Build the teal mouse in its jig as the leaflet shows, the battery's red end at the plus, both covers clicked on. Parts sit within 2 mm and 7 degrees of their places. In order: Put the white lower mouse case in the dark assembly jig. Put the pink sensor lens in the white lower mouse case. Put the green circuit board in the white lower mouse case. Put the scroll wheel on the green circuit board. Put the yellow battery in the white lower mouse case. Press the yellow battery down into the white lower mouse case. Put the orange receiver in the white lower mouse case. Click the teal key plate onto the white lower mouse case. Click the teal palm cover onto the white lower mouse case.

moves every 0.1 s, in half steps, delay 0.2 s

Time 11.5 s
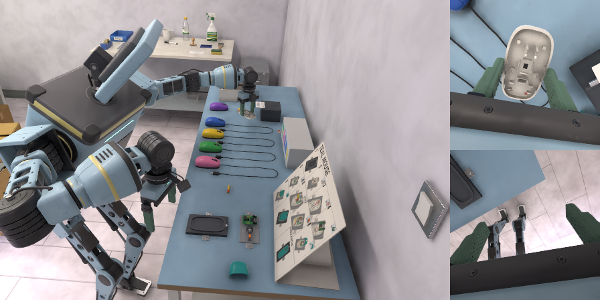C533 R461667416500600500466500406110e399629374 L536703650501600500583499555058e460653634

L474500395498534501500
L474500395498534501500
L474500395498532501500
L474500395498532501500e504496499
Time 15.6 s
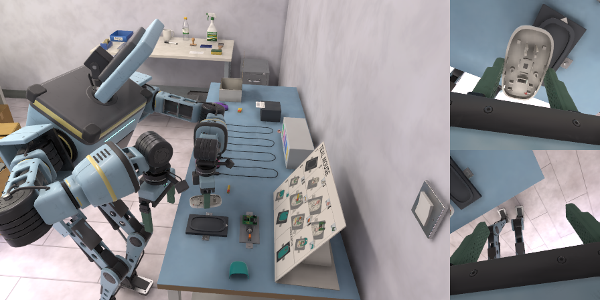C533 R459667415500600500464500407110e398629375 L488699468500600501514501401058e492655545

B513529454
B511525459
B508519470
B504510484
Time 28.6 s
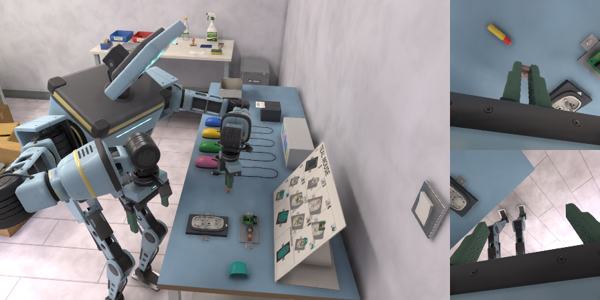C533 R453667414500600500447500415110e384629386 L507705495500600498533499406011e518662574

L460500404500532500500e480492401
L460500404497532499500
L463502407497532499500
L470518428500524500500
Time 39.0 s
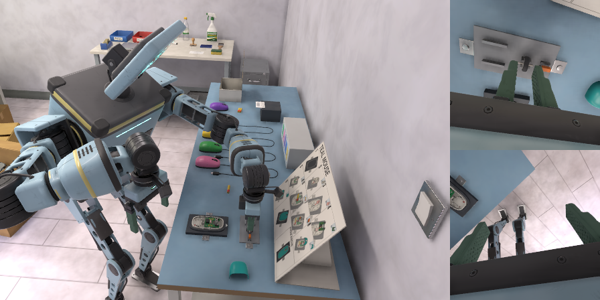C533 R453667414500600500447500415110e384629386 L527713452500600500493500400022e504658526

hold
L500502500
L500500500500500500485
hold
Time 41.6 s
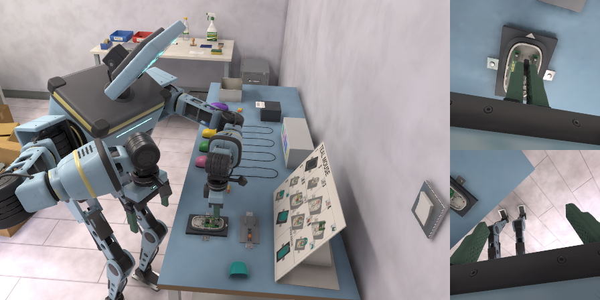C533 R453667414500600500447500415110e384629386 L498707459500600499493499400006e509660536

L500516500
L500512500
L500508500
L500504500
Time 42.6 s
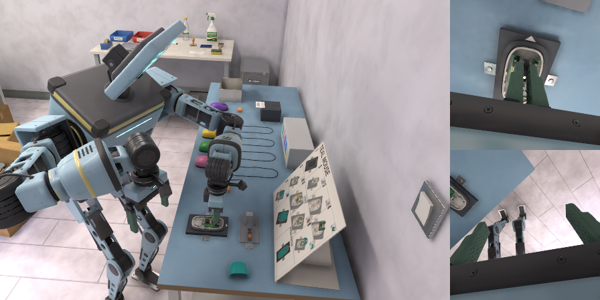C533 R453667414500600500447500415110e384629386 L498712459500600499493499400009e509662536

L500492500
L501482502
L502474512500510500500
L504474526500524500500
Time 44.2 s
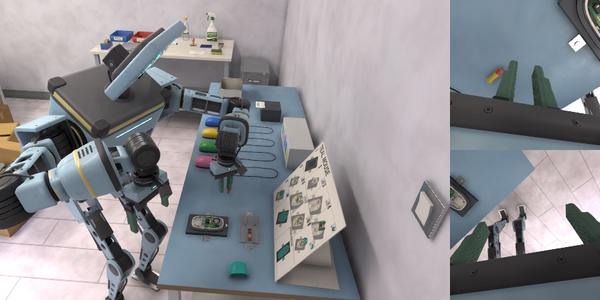C533 R453667414500600500447500415110e384629386 L505706494500600499408500460022e518659571

L511518553500548500500
L509532539500536500500
L506540523500522500500
L501536510
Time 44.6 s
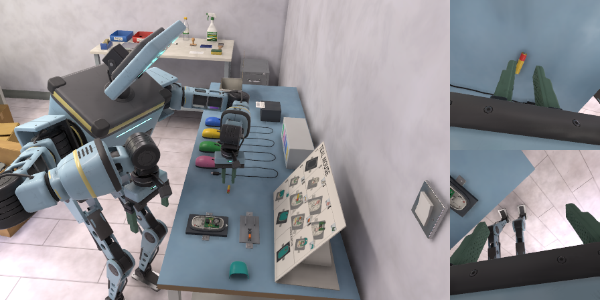C533 R453667414500600500447500415110e384629386 L508708507500600500400500501025e518658585

L501524502
L500510500
hold
hold
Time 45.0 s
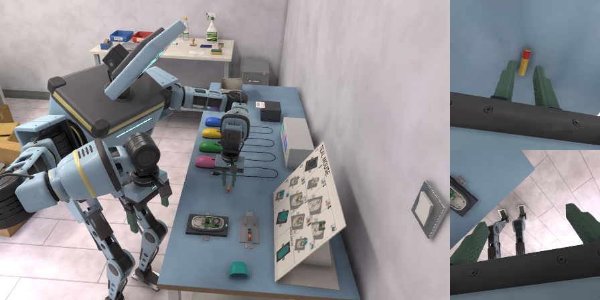C533 R453667414500600500447500415110e384629386 L509715511500600499401500511025e517661588

L500506500
L500514500502502499500
L500520500
L500520500
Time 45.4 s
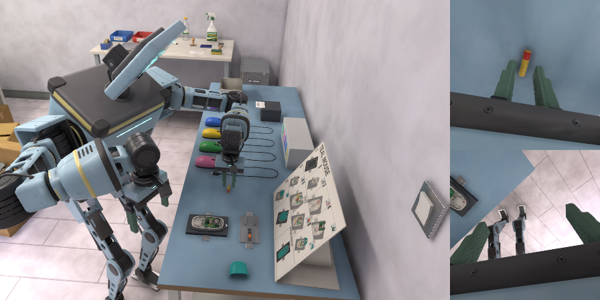C533 R453667414500600500447500415110e384629386 L509716511500600499401500510025e517661588

L501518502
L500512500
L500506500
hold
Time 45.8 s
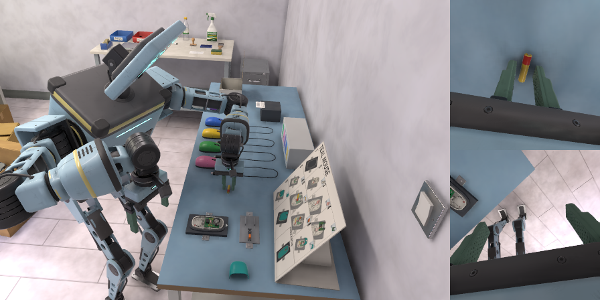C533 R453667414500600500447500415110e384629386 L509720511500600500401500511025e516663588

hold
L500500500500500500483
hold
hold
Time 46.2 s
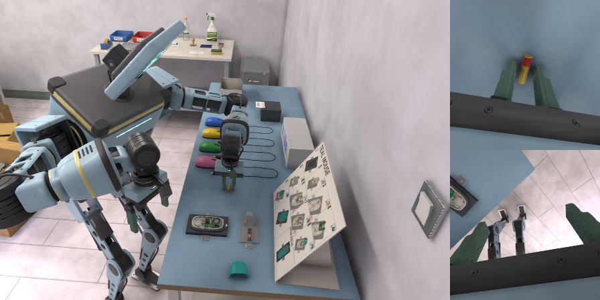C533 R453667414500600500447500415110e384629386 L509720511500600500401500511025e516663588

hold
L500498500
L500490500
L500476500
L499452498
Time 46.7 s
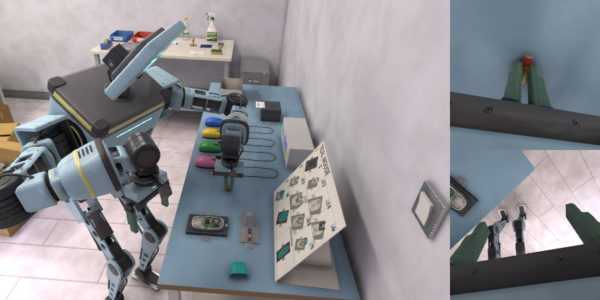C533 R453667414500600500447500415110e384629386 L509720511500600500401500511010e516663588

L497434490
L482440466e510474465
L467458439499498503500e510480436
L459478421e507490413
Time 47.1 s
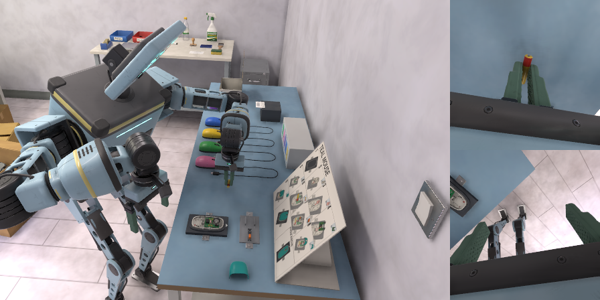C533 R453667414500600500447500415110e384629386 L509711510500600500401500511010e517660587

L455494414500498500500
L452500411499498498500
L452500411
L453500408498498501500
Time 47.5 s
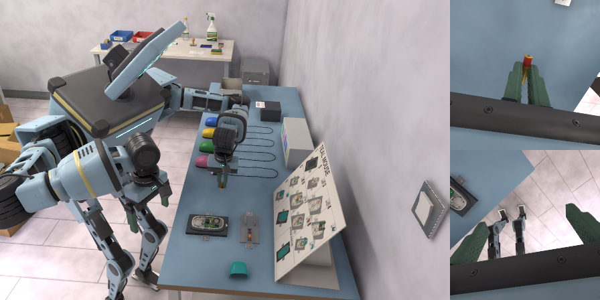C533 R453667414499600500447500415110e384629386 L502705497499600500401499510010e519657570

L454500410498496501500
L452502412e470498409
L454504416e468494414
L466516433499498498500
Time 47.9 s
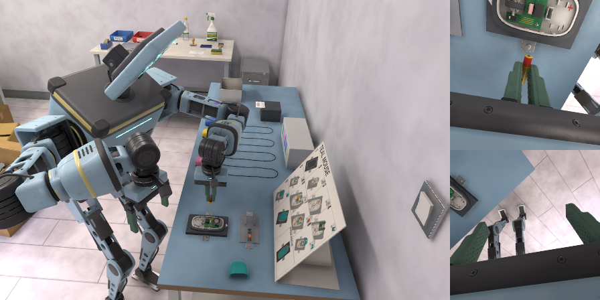C533 R453667414500600500447500415110e384629386 L490705475499600500400500508010e515658549

L477532457
L489532480
L496526495
L502516499
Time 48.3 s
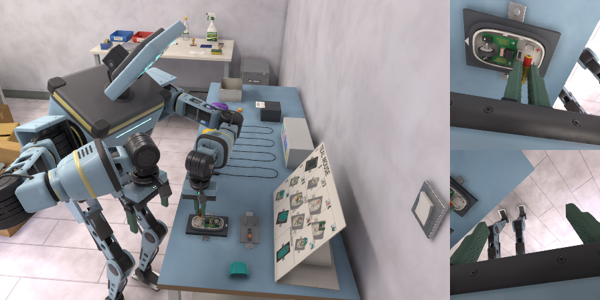C533 R453667414500600500447500415110e384629386 L483709461500600500400500507010e509659534

hold
L500500500
hold
hold
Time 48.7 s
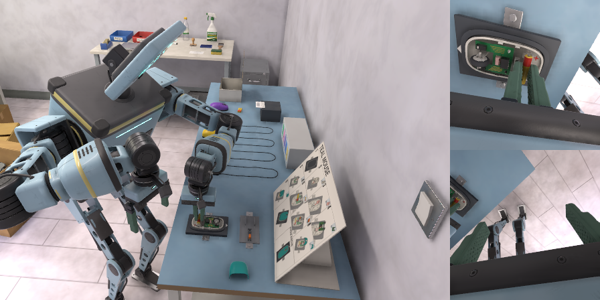C533 R453667414500600500447500415110e384629386 L482713460500600499400500507010e508661534

hold
L500506500
L500512500
L500516500
L500512500
L499508503
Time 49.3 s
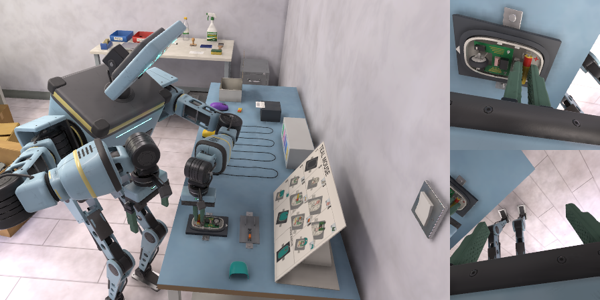C533 R453667414500600500447500415110e384629386 L482714460500600499400500507010e508662534

hold
L500504500
hold
hold
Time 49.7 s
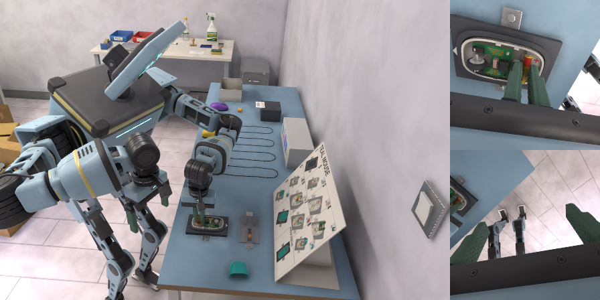C533 R453667414500600500447500415110e384629386 L482715460500600499400500507010e508663534

hold
hold
hold
hold
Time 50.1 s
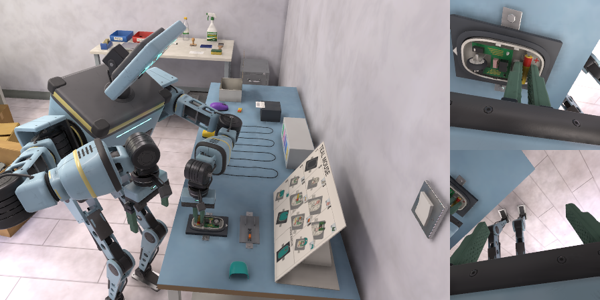C533 R453667414500600500447500415110e384629386 L482715460500600499400500507010e508663534

hold
L501504502500502500506
hold
L500502500
L500494500500498500500
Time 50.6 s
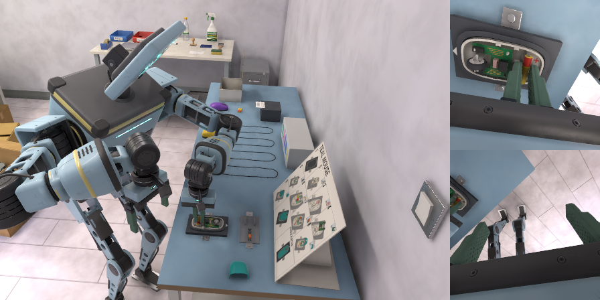C533 R453667414500600500447500415110e384629386 L482715460500600499400500507016e508663534

L500488500
L500486500
L499488498
L499492498500498500500
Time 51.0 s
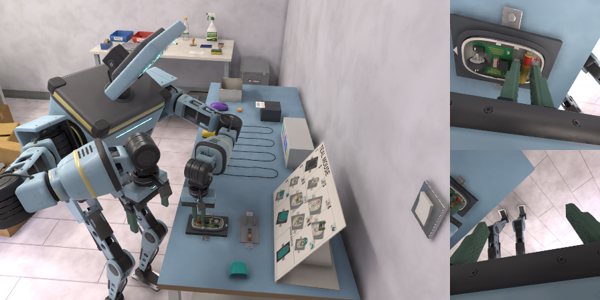C533 R453667414500600500447500415110e384629386 L482714460500600499400500507016e508662534

L500496500
hold
L500500500500500500491
hold
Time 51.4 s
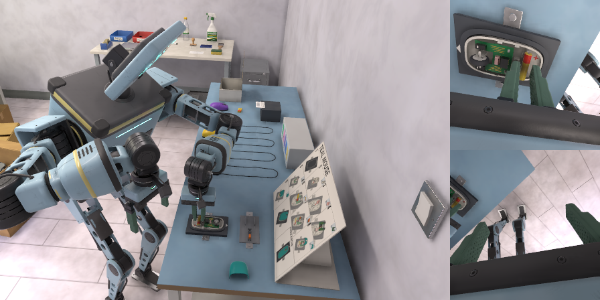C533 R453667414500600500447500415110e384629386 L482713460500600499400500506016e508662534

hold
hold
hold
L500504500
L500510500
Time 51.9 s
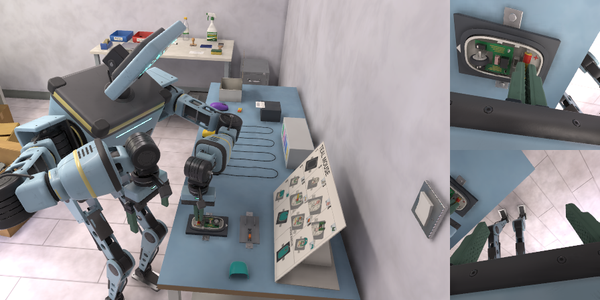C533 R453667414500600500447500415110e384629386 L482713460500600499400500506003e508662534

L500516500
L500518500
L501522502
L501520502
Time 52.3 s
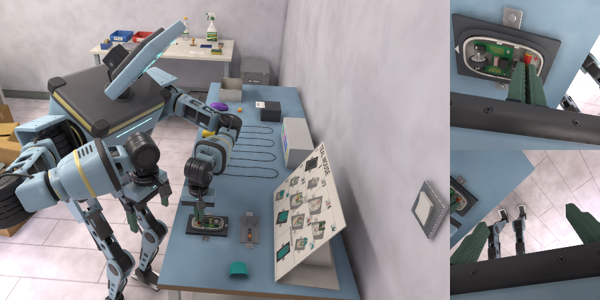C533 R453667414500600500447500415110e384629386 L482714460500600499400500506003e508662534

L501520502
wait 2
L501508502
L503492501
L508466498501492502500e504476499
L519444494500480500506
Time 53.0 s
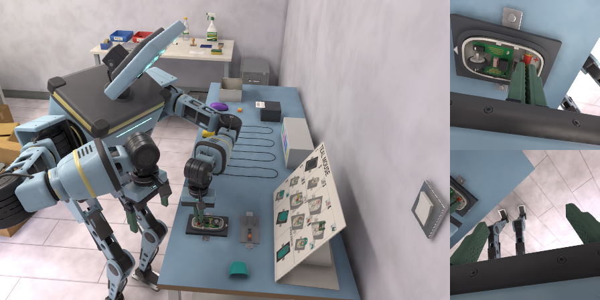C533 R453667414500600500447500415110e384629386 L482715460500600499400500506003e508663534

L538456488500462500500
L555484482500444500503
L568498478500434500500
L570500477500432500504
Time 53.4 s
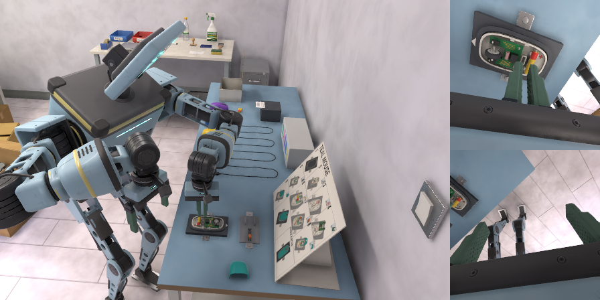C533 R453667414500600500447500415110e384629386 L486706459500600499400500491009e508658533

L568500476500432500500
L568500476501432497504
L570500477501432497500e486488477
L568500478499432498504e485484473
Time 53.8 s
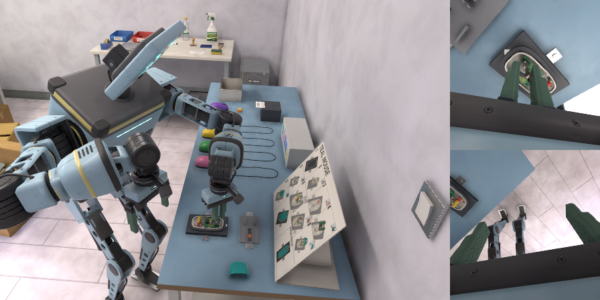C533 R453667414500600500447500415110e384629386 L501706454499600499417499444015e507658531

L568500478499432498500
L565502479499436498500
L556510479499444498500
L545518483499456498500
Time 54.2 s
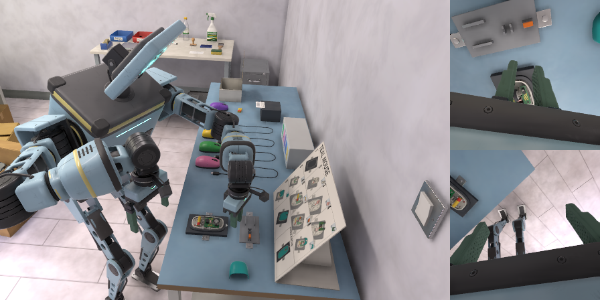C533 R453667414500600500447500415110e384629386 L516706449500600500455500410023e503655525

L527526491500472500500
L511528496500488500503
L504518499
L502506499
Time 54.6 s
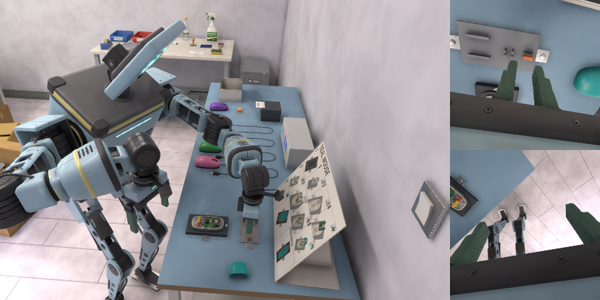C533 R453667414500600500447500415110e384629386 L526710445499600500488500401023e497655517

hold
hold
hold
hold
L500504500500496500500
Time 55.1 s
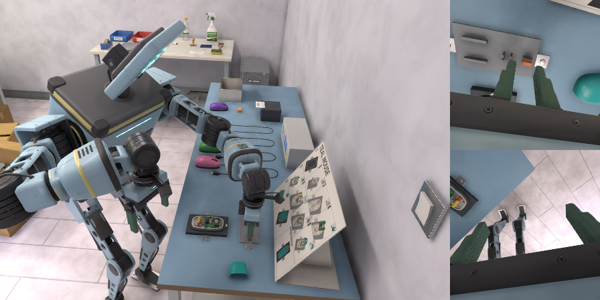C533 R453667414500600500447500415110e384629386 L526712445500600500489500401026e496656516

L499510498500494500500
L501518496500494500500
L501520496499492498500
L499518498
L500514500
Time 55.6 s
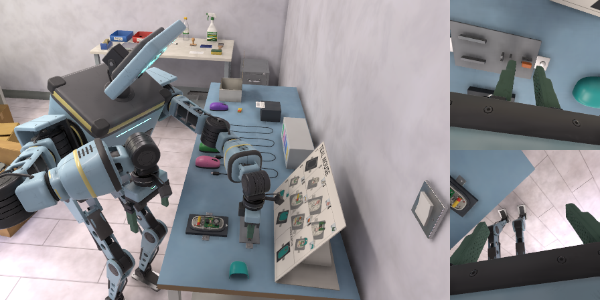C533 R453667414500600500447500415110e384629386 L526714445500600500492500400026e495656515

hold
hold
L500500500500500500485
hold
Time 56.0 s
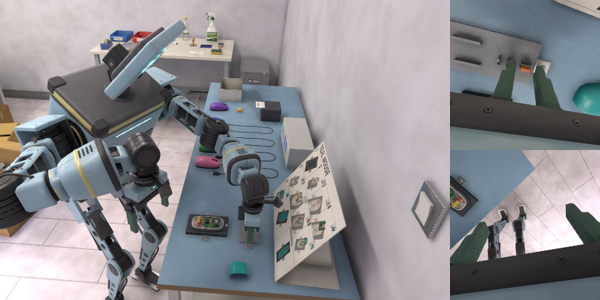C533 R453667414500600500447500415110e384629386 L526717444500600500495500400026e494658515

hold
hold
L500498500
L500490500
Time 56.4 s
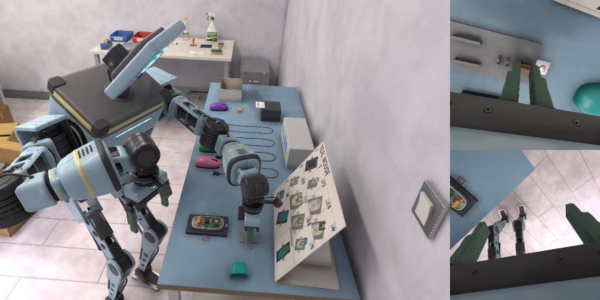C533 R453667414500600500447500415110e384629386 L526717444500600500495500400014e494658515

L500476500
L498454501
L492438502
L471448507e531480532
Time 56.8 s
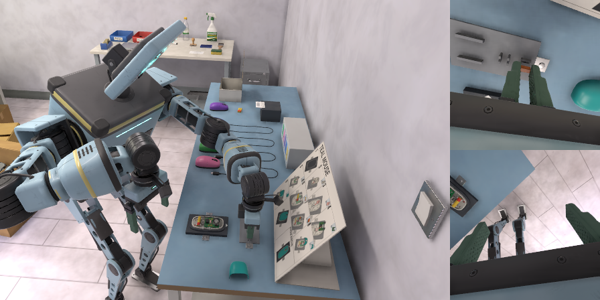C533 R453667414500600500447500415110e384629386 L526715444500600500495500400014e495657515

L449466519
L433482526501500502500
L420490531499500503500
L408500534
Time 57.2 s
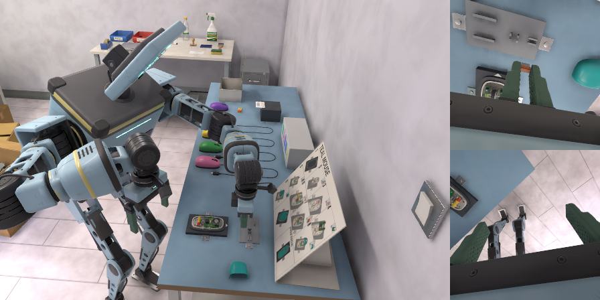C533 R453667414500600500447500415110e384629386 L519703447501600500495500400014e501653521

L406502535
L408502534e513514525
L408504534500502500500e509510520
L425514527
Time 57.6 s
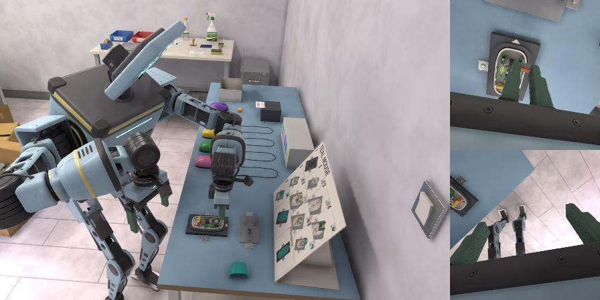C533 R453667414500600500447500415110e384629386 L499703455500600499494499400014e507658531

L449530519
L476536510
L492532502
L498520501
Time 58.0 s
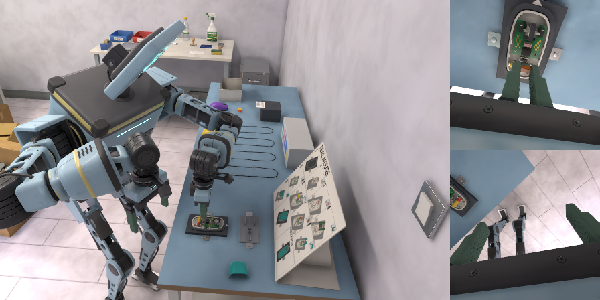C533 R453667414500600500447500415110e384629386 L486707460501600499494499400014e508661534

L497508499
hold
hold
hold
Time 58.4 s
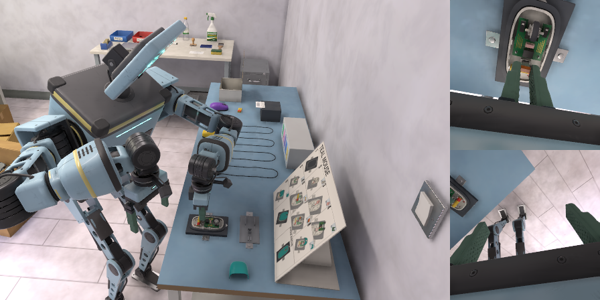C533 R453667414500600500447500415110e384629386 L485710460500600499494499400014e508664534

L502502499501500496500
L502502499499500492500
L500504500499500485500
L498506501499500484500
L500508500500500487500
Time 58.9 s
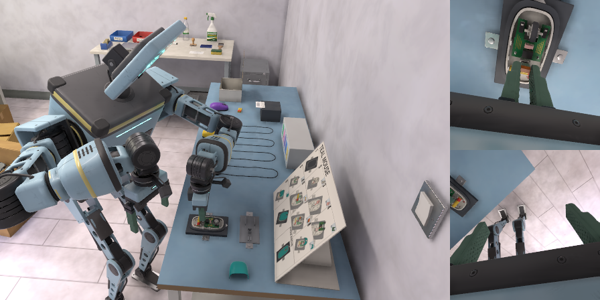C533 R453667414500600500447500415110e384629386 L485711460504600499494499400014e508664534

L500512500
L500512500
L500512500
hold
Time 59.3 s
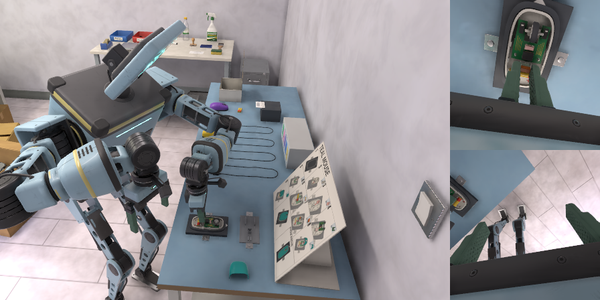C533 R453667414500600500447500415110e384629386 L485712460512599499494499400014e507663533

hold
hold
L502506499
L502500499
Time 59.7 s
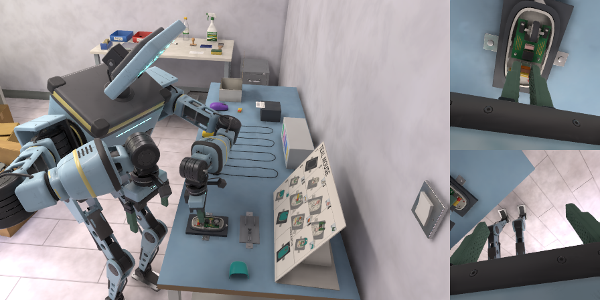C533 R453667414500600500447500415110e384629386 L485713460512599499494499400014e507664533

L500496500
L500492500
L500498500
L500508500
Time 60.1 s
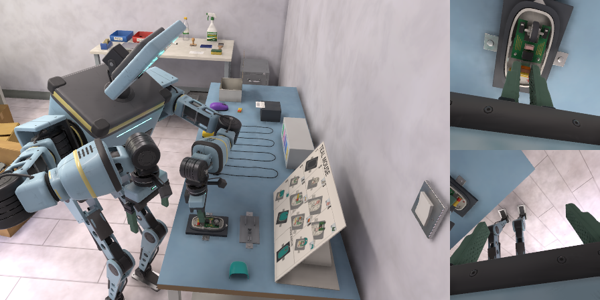C533 R453667414500600500447500415110e384629386 L485712460512599499494500400014e507663533

L500514500
L500512500
hold
hold
